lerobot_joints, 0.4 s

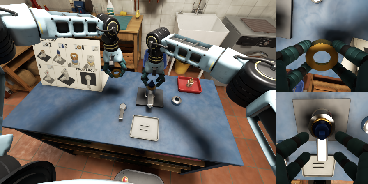R joints 93 5 -94 61 -86 88 -37, 544 4 1011, 0 0 -100, 5 -100 0, 38, tips 18 -27 131, 19 27 132, -19 28 131, -19 -27 131. L joints 119 30 -128 80 -60 75 142, 548 191 1043, -1 0 -100, -24 97 0, 28, tips 19 22 129, 19 -23 130, -19 -21 130, -19 21 130. Torso joints 739. Base. Head 9 51. Camera 130 14 1433, 62 10 -78, 16 -99 0
{"right_j1.pos": 93.2, "right_j2.pos": 5.0, "right_j3.pos": -94.0, "right_j4.pos": 61.1, "right_j5.pos": -85.7, "right_j6.pos": 88.2, "right_j7.pos": -36.8, "right_grip.pos": 34, "right_thumb_x.pos": 18.4, "right_thumb_y.pos": -26.8, "right_thumb_z.pos": 131.4, "right_index_x.pos": 18.6, "right_index_y.pos": 27.3, "right_index_z.pos": 131.6, "right_middle_x.pos": -18.6, "right_middle_y.pos": 27.6, "right_middle_z.pos": 131.0, "right_ring_x.pos": -18.6, "right_ring_y.pos": -27.5, "right_ring_z.pos": 131.2, "left_j1.pos": 119.1, "left_j2.pos": 29.7, "left_j3.pos": -127.7, "left_j4.pos": 80.2, "left_j5.pos": -60.5, "left_j6.pos": 74.7, "left_j7.pos": 142.2, "left_grip.pos": 25, "left_thumb_x.pos": 19.0, "left_thumb_y.pos": 21.7, "left_thumb_z.pos": 129.4, "left_index_x.pos": 18.6, "left_index_y.pos": -22.7, "left_index_z.pos": 130.0, "left_middle_x.pos": -18.6, "left_middle_y.pos": -21.0, "left_middle_z.pos": 129.8, "left_ring_x.pos": -18.6, "left_ring_y.pos": 20.7, "left_ring_z.pos": 129.8, "t1.pos": 738.6, "forward.pos": 0.0, "left.pos": 0.0, "turn_left.pos": 0.0, "pan.pos": 8.9, "tilt.pos": 51.0}

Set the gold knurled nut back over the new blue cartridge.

{"right_j1.pos": 96.7, "right_j2.pos": 20.1, "right_j3.pos": -92.3, "right_j4.pos": 72.7, "right_j5.pos": -84.3, "right_j6.pos": 91.8, "right_j7.pos": -40.1, "right_grip.pos": 52, "right_thumb_x.pos": 18.4, "right_thumb_y.pos": -36.8, "right_thumb_z.pos": 131.4, "right_index_x.pos": 18.6, "right_index_y.pos": 37.3, "right_index_z.pos": 131.6, "right_middle_x.pos": -18.6, "right_middle_y.pos": 37.0, "right_middle_z.pos": 131.0, "right_ring_x.pos": -18.6, "right_ring_y.pos": -36.9, "right_ring_z.pos": 131.2, "left_j1.pos": 115.2, "left_j2.pos": 15.7, "left_j3.pos": -123.5, "left_j4.pos": 71.2, "left_j5.pos": -57.7, "left_j6.pos": 75.7, "left_j7.pos": 148.2, "left_grip.pos": 12, "left_thumb_x.pos": 17.3, "left_thumb_y.pos": -4.4, "left_thumb_z.pos": 117.8, "left_index_x.pos": 23.6, "left_index_y.pos": 19.3, "left_index_z.pos": 103.0, "left_middle_x.pos": -13.6, "left_middle_y.pos": 18.0, "left_middle_z.pos": 105.8, "left_ring_x.pos": -13.6, "left_ring_y.pos": -18.3, "left_ring_z.pos": 106.8, "t1.pos": 738.6, "forward.pos": -0.1, "left.pos": 0.0, "turn_left.pos": 0.0, "pan.pos": 8.9, "tilt.pos": 51.0}
